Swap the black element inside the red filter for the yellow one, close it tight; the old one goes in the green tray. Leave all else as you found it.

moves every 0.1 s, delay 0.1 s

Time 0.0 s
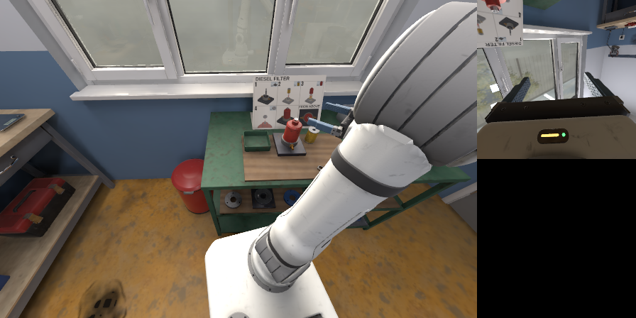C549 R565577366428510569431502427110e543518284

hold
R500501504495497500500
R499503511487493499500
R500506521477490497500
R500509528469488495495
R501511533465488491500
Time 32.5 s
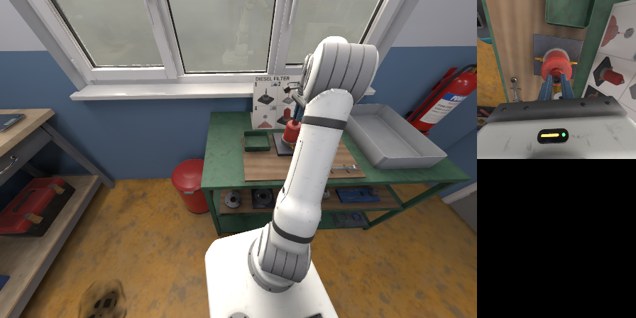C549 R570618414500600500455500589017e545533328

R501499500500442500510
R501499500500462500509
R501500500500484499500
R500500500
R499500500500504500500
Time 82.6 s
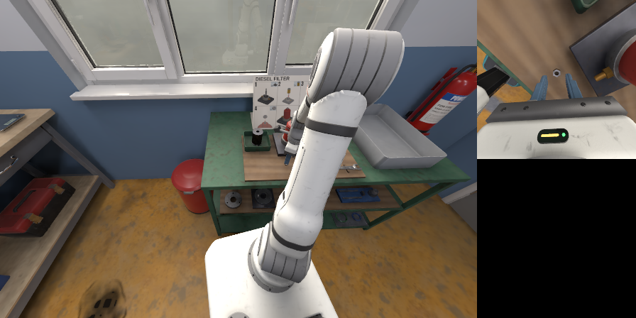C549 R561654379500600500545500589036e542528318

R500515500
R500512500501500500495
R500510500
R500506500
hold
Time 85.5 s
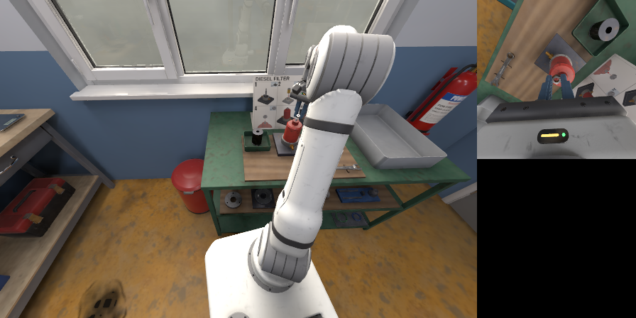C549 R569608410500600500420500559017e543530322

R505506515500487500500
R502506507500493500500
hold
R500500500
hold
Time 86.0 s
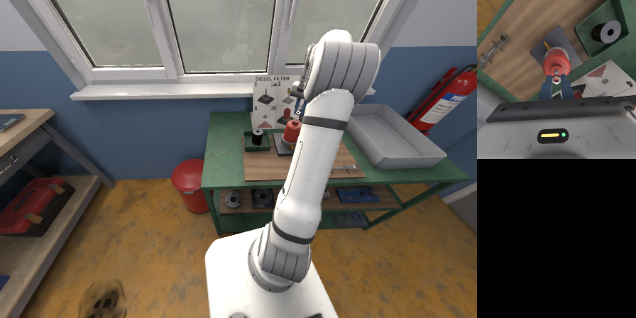C549 R570610414500600499413500549017e544532327

hold
R500507500
R500514500
R500515500
R500511500
R500507500501500500500
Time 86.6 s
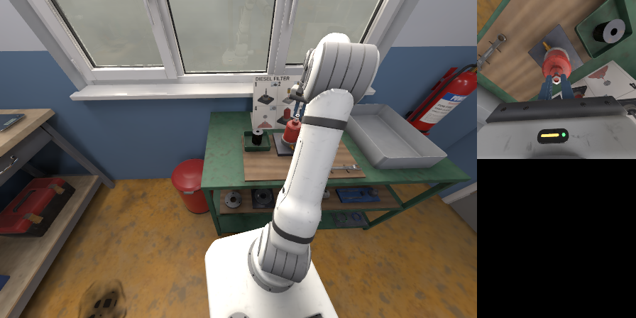C549 R570615414500600499413500549017e545533327

R500505500
R500504499
R500503499500501500500
R500502499500506500500
R500501499500514500500
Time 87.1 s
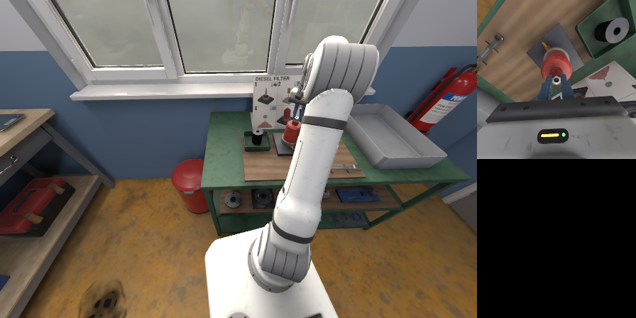C549 R570617414500600500413500550017e545533327

R500501499500531500500
R500501499500547500500
R500501499500557500500
R500501499500559500500
R500501499500559501500
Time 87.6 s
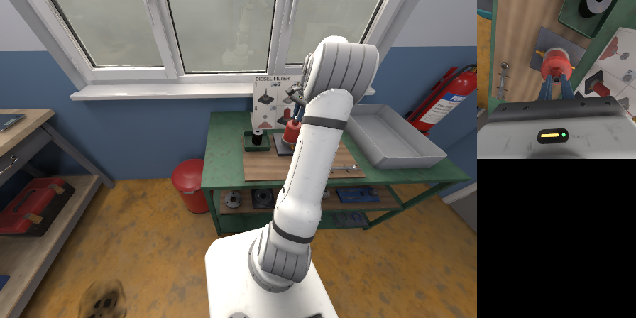C549 R570617414500600500465500594017e545533327

R500501499500559501500
R500501499500559501500
R500501499500559500500
R500501500500559500500
R500501500500559501500
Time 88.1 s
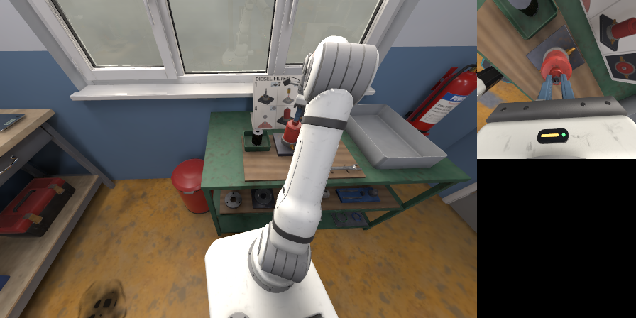C549 R570617414501600500562499579017e545533328

R500501500500558501500
R500501500500558501500
R500501500500558500500
R500501500500559500500
R500501500501559500500
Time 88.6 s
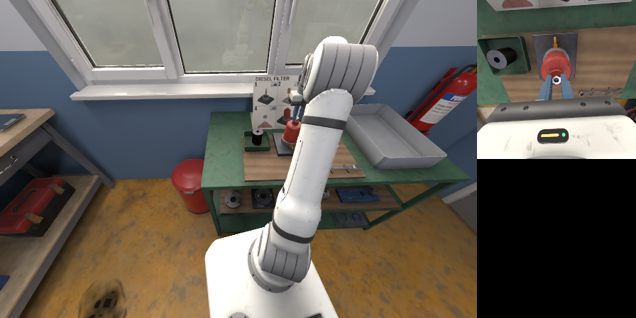C549 R570617414501600500599499488017e545533328

R500501500501558500500
R500501500501558501500
R500501500500558501500
R501501500500559501500
R501501500500559500500
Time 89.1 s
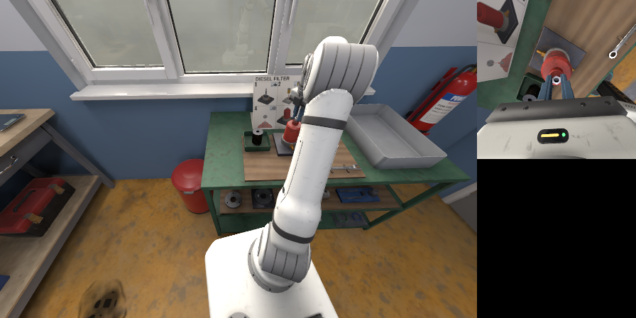C549 R570617414500600500542500409017e545533328

R501501500500558500500
R501501500501558500500
R501501499501558500500
R501501499500559500500
R501501499500559500500
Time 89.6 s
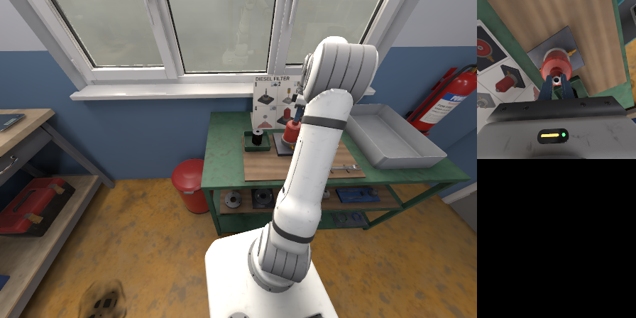C549 R570617414500600500444500417017e545533328

R501501499500558500500
R500501499500558500500
R500501499500555500500
R500499499500536500500
R500498499500515500500
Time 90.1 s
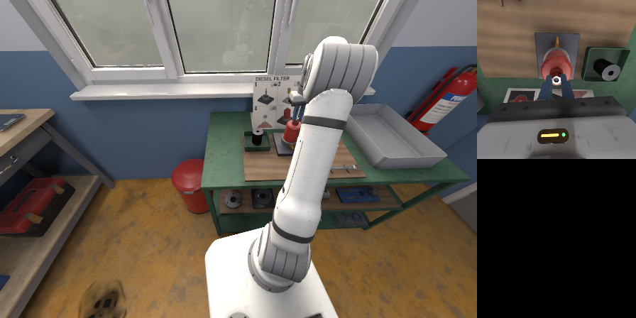C549 R570618414500600500400500500017e545533328

R500497499
hold
hold
R500499499
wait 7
R500500499500500500510
R500500500500500500509
hold
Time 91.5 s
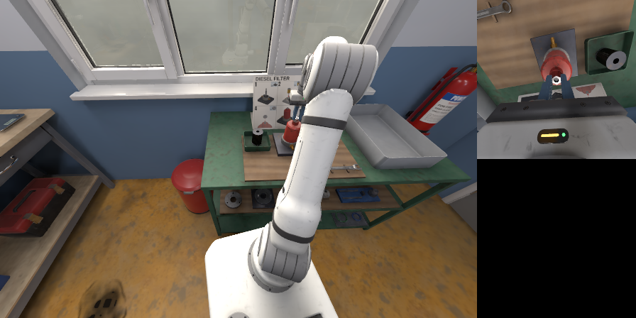C549 R570618414501600500400500506017e545533328

hold
R500499499500494500500
R500498499500473500500
R500498499500452500500
R500500500500440500500
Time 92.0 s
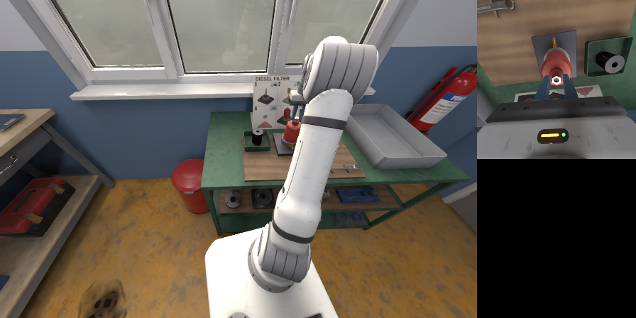C549 R570617414500600500402500482026e545533328

R500502500500438500500
R500501500499438500500
R500500500499438500500
R500500500500437500500
R500500500500437500500
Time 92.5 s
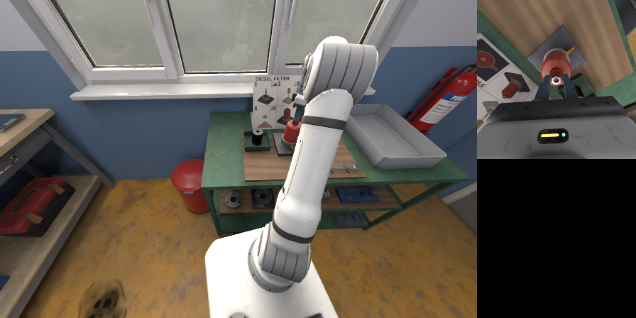C549 R570617414500600500469500405026e545533328

R500500500500438500500
R500500500500438500500
R500500500500438500500
R500499500500438499500
R500499500500438499500
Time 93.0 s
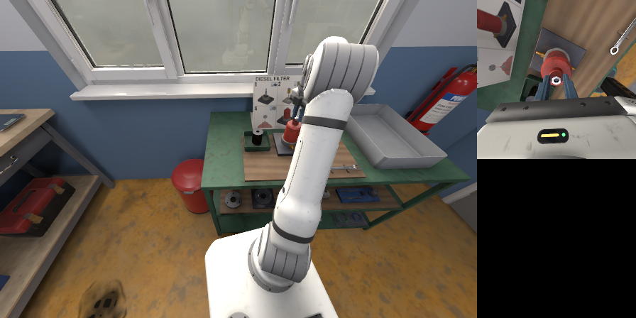C549 R570618414500600500570500429026e545533328

R500500500499437500500
R500500499499437500500
R500500500500438500500
R500500500500438500500
R500500500500438499500
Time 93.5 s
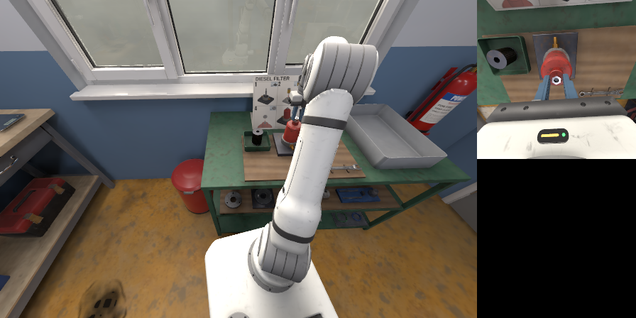C549 R570618414500600500596500530026e545533328

R500500500500438499500
R500499499500438500500
R501499500500438500500
R501500500500437500500
R500500500500437499500
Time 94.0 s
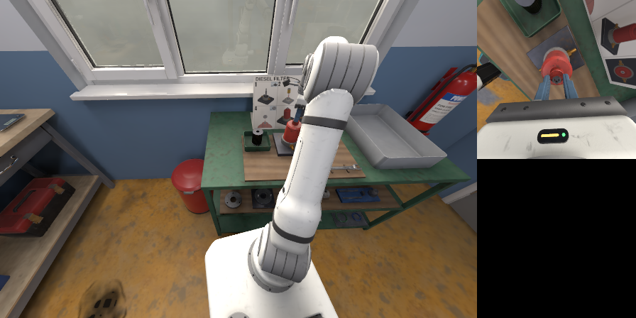C549 R570618414500600500518500598026e545533328

R499500500500443499487
R500500500500465500500
R500500500500486500500
hold
hold
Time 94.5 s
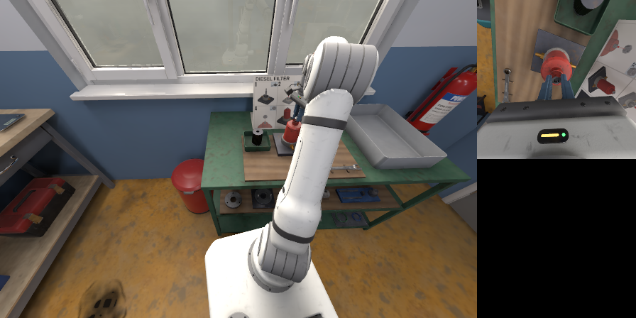C549 R570618414500600500455500589017e545533328

hold
R500500500500506500495
R500500500500527500500
R500500500500548500500
R500500500500560500500
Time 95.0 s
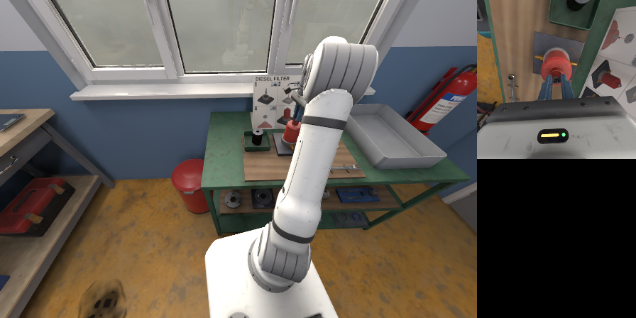C549 R570618414500600500487500599017e545533328

R500500499500562501500
R500500499501562501500
R500500499500562500500
R500500499500563500500
R500500499500563500500
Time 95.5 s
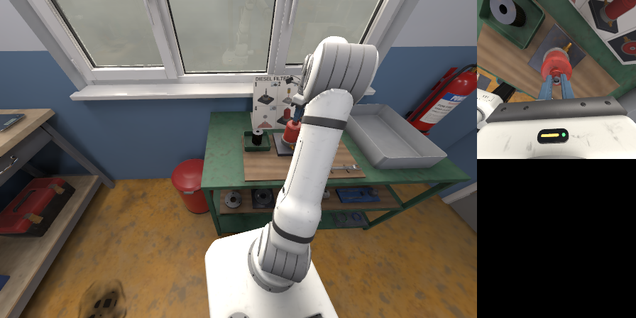C549 R570618414500600500582500557017e545533328

R500500499500562500500
R500500499500562501500
R500500499500562501500
R500500499500562500500
R500500499500562500500
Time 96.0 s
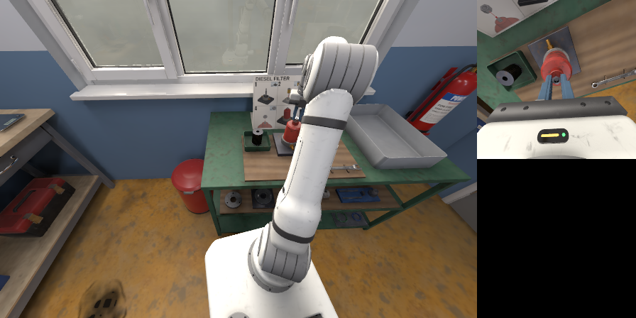C549 R570618414500600500589499454017e545533328

R500500499501563501500
R500500499501563501500
R500500499500562500500
R500500499500562500500
R500500500500562500500
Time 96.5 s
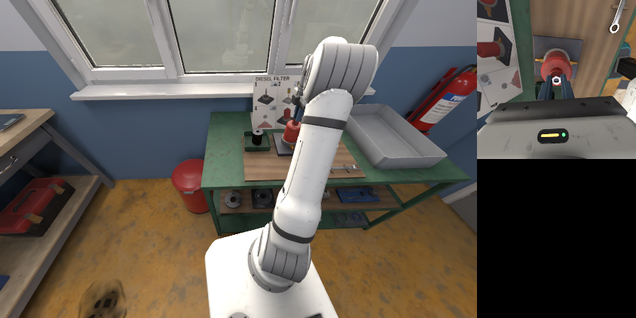C549 R570618414501600500500500400017e545533328

R500500500500563501500
R500500500501563501500
R500500500501562500500
R500500500500562500500
R500500500500562500500
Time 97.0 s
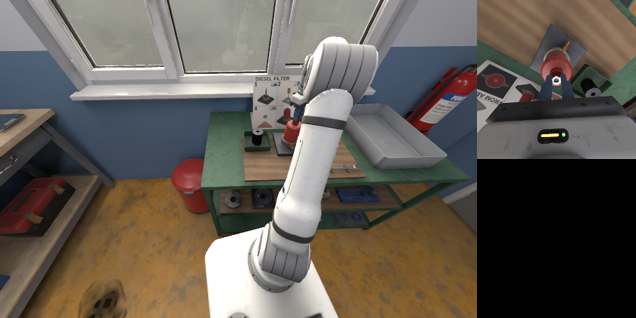C549 R570618414500600500411500454017e545533328

R500500500500557500510
R500499500500536500509
hold
hold
R500500499500494500500
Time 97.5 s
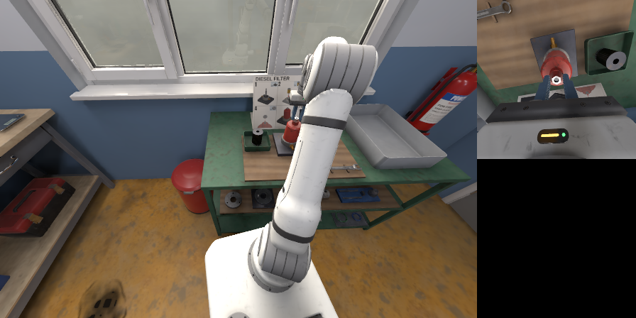C549 R570618414500600500400500506026e545533328

R500500500500473500500
R500500500500452500500
R500500500500440500500
R500500500500438500500
R500500500500438500500
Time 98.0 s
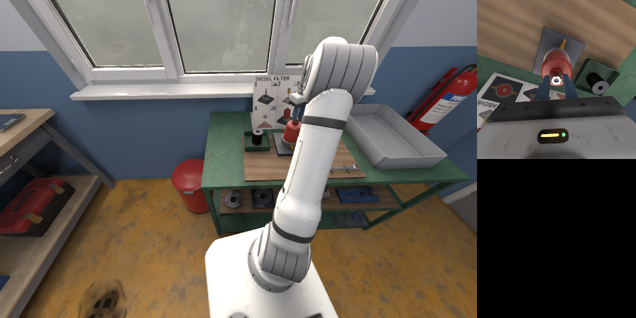C549 R570618414500600500425500434026e545533328

R500500500500438500500
R500500499500438500500
R500499499500438500500
R500499500500437500500
R500500500500437499500
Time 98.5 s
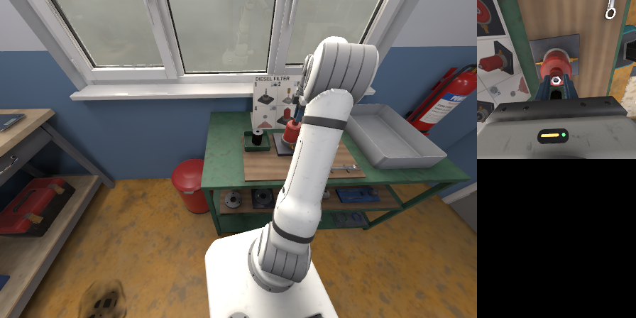C549 R570618414500600500523500403026e545533328

R500500500500438499500
R500500500499438500500
R500499500499438500500
R501500500500438500500
R500500499500438500500
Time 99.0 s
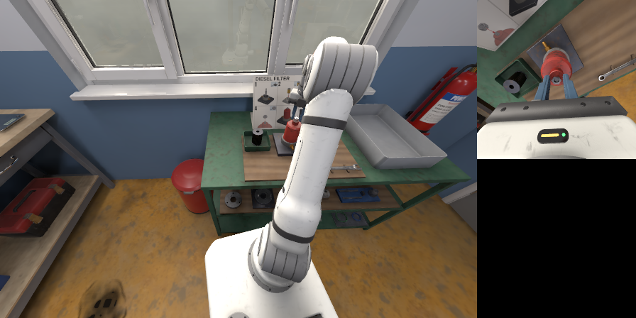C549 R570618414500600500597500476026e545533328

R500500500500437499500
R500500500500437499500
R500500500500438500500
R500499499499438500500
R500500500500438499500
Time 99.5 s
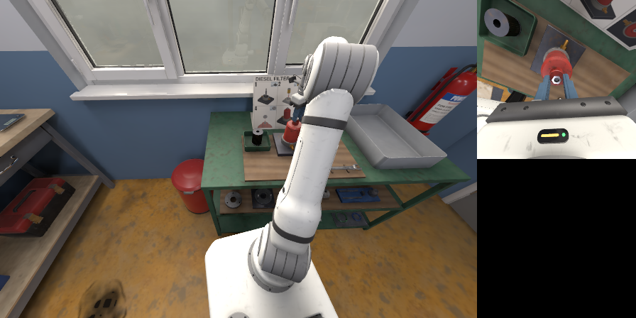C549 R570618414500600500566500575026e545533328

R500500500500438499500
R500500500500438500500
R500500500499437500500
R500500500500443500500
R500499500500464500500
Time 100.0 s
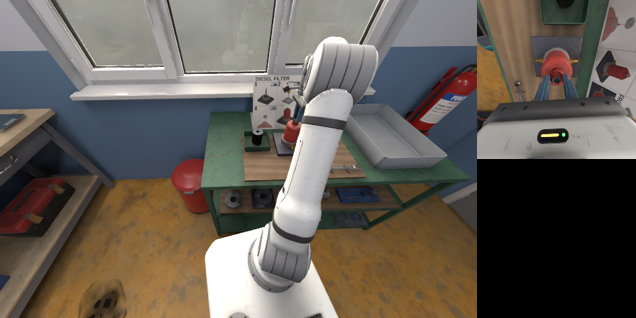C549 R570618414500600500466500594026e545533328

hold
R500500500500498500500
hold
R500500500500500500487
hold
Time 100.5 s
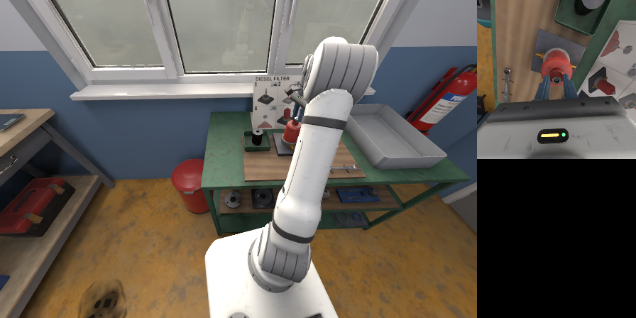C549 R570618414500600500455500589026e545533328

hold
hold
hold
hold
R500500499500500500495
R500500499500515500500
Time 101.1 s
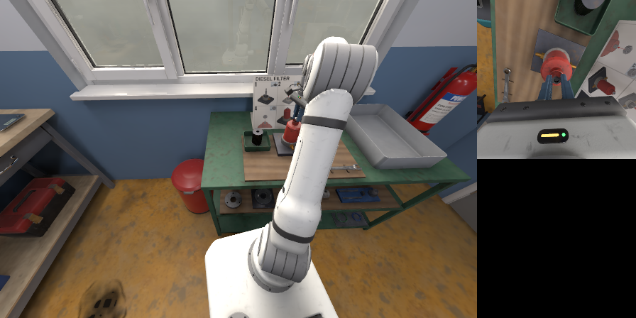C549 R570618414500600500455500589017e545533328

R500500499500539500500
R500500499500556500500
R500500499500562500500
R500500500500562500500
R500500500500562500500
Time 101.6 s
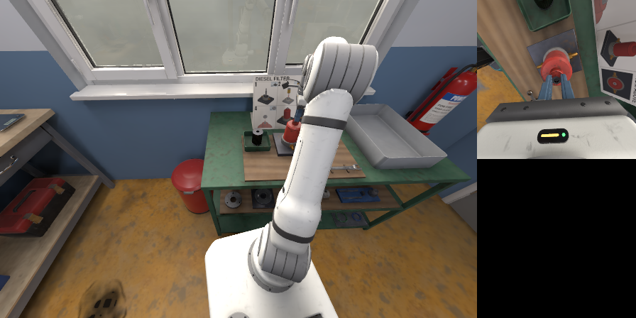C549 R570618414500600500540500591017e545533328

R500500500501562500500
R500500500501562500500
R500500500500562500500
R500500500500563500500
R500500500501563500500
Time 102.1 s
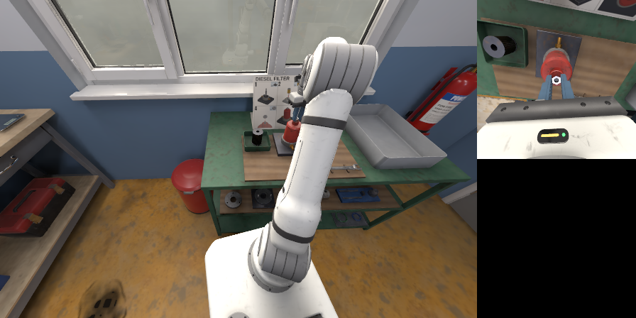C549 R570618414500600500600500507017e545533328

R500500500501562500500
R500500500501562501500
R500500500500562501500
R500500500500563500500
R500500500500563500500
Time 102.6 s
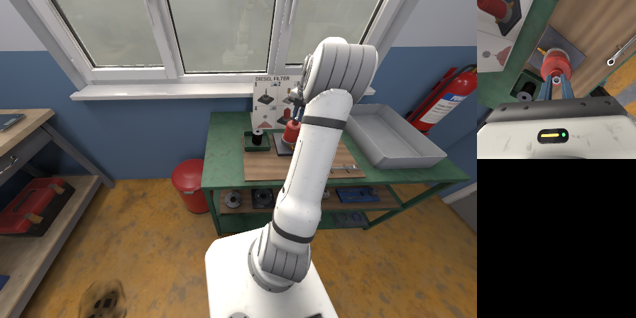C549 R570618414500600500552499414017e545533328

R500500500501562500500
R500500500501562500500
R500500500501562500500
R500500500501562500500
R500500499501562500500
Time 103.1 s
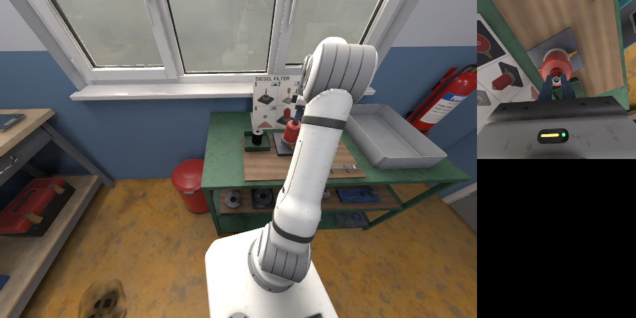C549 R570618414500600500448500414017e545533328

R500500499501563500500
R500500499501563500500
R500500499500562501510
R500500499500547501509
R500499500500524500500
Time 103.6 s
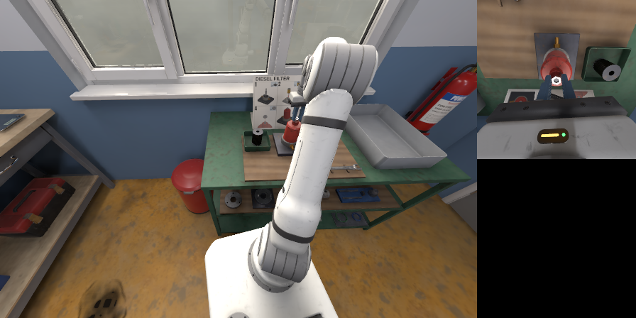C549 R570618414500600500400500500027e545533328

R500499500
hold
R501500500500484500500
R500500500500461500500
R500500500500444500500
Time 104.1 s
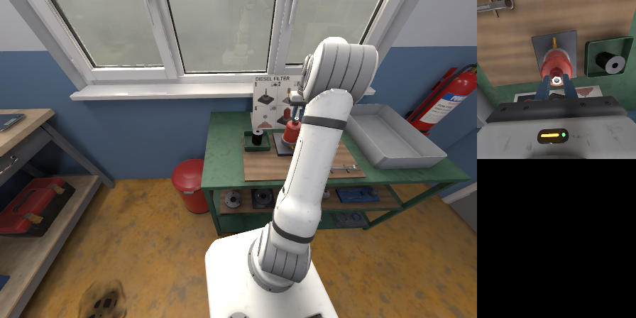C549 R570618414500600500402500482026e545533328

R500500500500438500500
R500500500500438500500
R500500500500438500500
R500500500500438500500
R500499500500438500500
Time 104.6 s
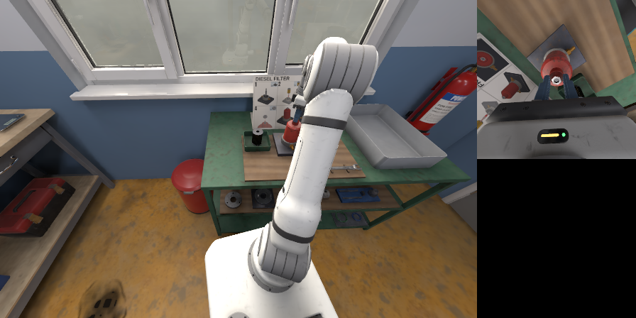C549 R570618414500600500469500405026e545533328

R500499500500438499500
R500500500500437499500
R500500499499437500500
R500500499499438500500
R500500500500438500500
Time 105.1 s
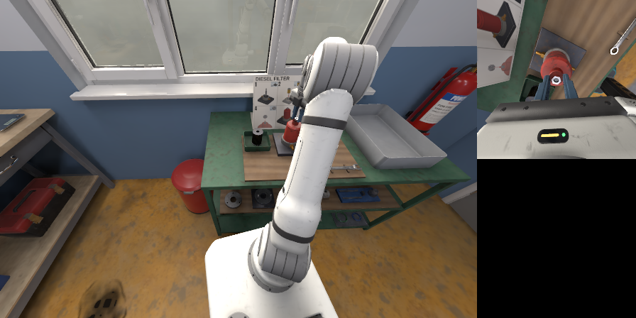C549 R570618414500600500570500429026e545533328

R500500500500438500500
R500500500500438499500
R500500500500438499500
R500499500500437500500
R500499500499437500500
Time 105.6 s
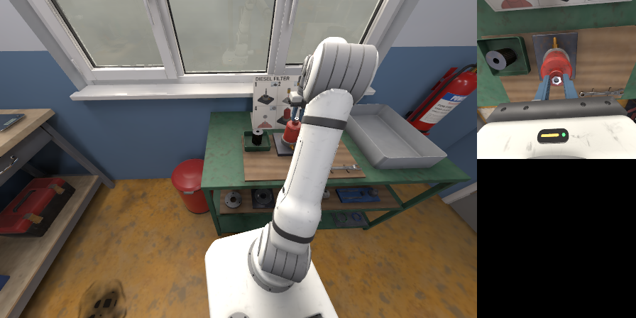C549 R570618414500600500596500530026e545533328

R500500500499438500500
R499500500500438499500
R500500500500438500500
R501500499500438500500
R501500500500438500500
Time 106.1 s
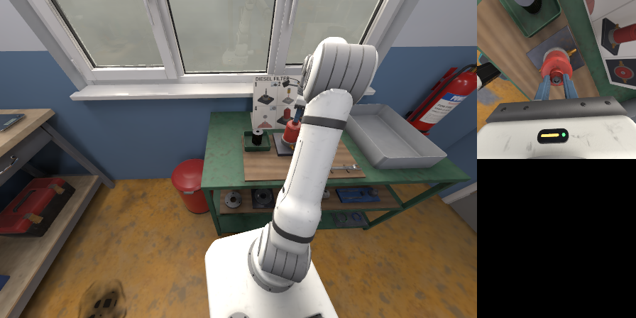C549 R570618414500600500518500598026e545533328

R500500500500438500487
R499499500500452499500
R500500500500476500500
hold
R501500500500500500500
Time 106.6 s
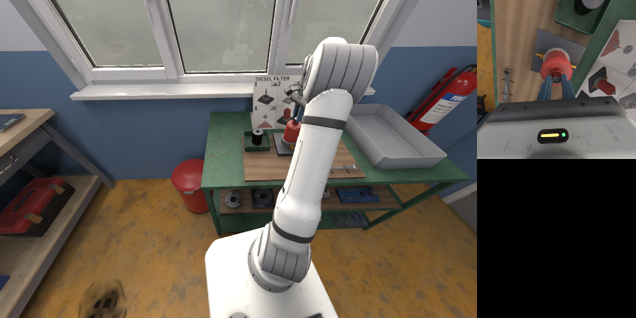C549 R570618414500600500455500589018e545533328

hold
R501500500500500500493
R501500500500515500504
R501500500500539500500
R501500500500556500500
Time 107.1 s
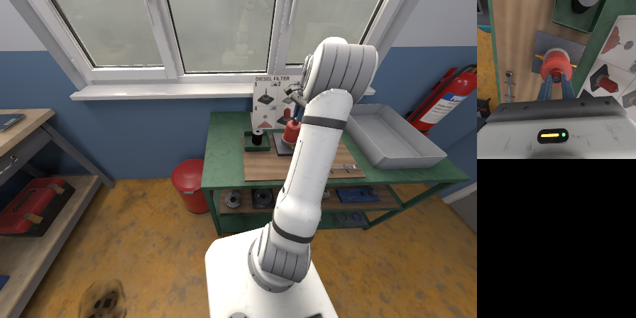C549 R570618414500600500477500597018e545533328

R501500500500562500500
R501500500500563500500
R501500499500563500500
R501500499500563500500
R500500499500563500500
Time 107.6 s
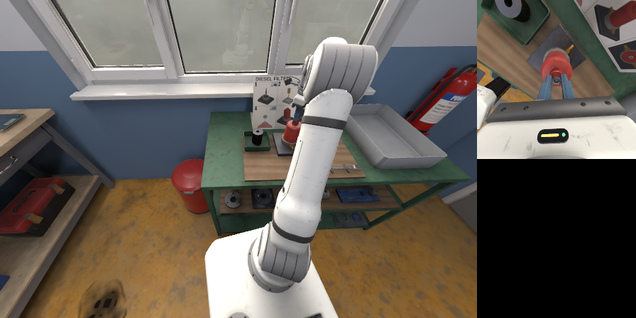C549 R570618414500600500575500566018e545533328

R500500499500563500500
R500500499500563500500
R500500499500562500500
R500500499500562500500
R500500499500562500500
